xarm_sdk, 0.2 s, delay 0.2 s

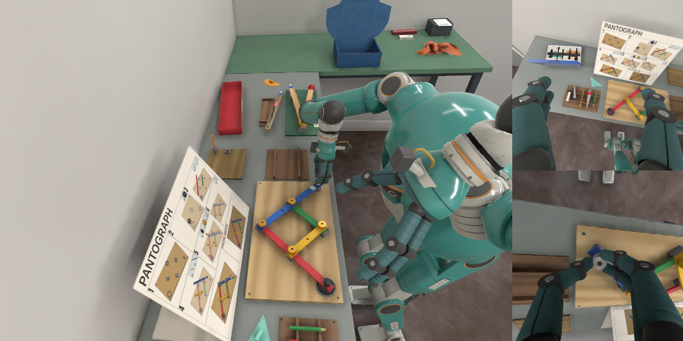R 327 -103 60, 12 15 -98, -10 99 14, 9, tips 0 -14 145, 12 11 146, -12 13 145. L 378 376 434, 68 -2 -73, 3 -100 6, 126, tips 0 75 145, 12 -74 147, -12 -74 147. Base. Camera 505 652 809, 3 -73 -68, -100 2 -6
right.set_servo_cartesian([327.4, -102.6, 60.1, 172.0, 7.8, -175.0])
right.set_gripper_position(60)
right.move_thumb(0.0, -13.7, 144.8)
right.move_index(11.5, 11.3, 145.8)
right.move_middle(-11.5, 13.5, 145.4)
left.set_servo_cartesian([378.4, 376.0, 434.5, 175.5, -42.5, 5.0])
left.set_gripper_position(850)
left.move_thumb(0.0, 75.1, 145.4)
left.move_index(11.5, -74.1, 146.5)
left.move_middle(-11.5, -74.1, 146.5)
base.move(0.0, 0.0, 0.0)

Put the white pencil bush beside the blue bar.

right.set_servo_cartesian([328.4, -101.0, 58.3, 177.2, 0.6, -174.1])
right.set_gripper_position(0)
right.move_thumb(0.0, -0.6, 139.0)
right.move_index(11.5, 1.2, 141.6)
right.move_middle(-11.5, 2.7, 141.7)
